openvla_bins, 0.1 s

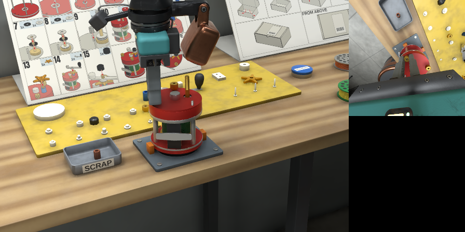R -35 -36 950, 3 89 46, -14 -45 88, 13. Base. Camera 515, -3 -89 -45

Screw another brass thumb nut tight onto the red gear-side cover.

128 128 128 128 128 128 15 128 128 128
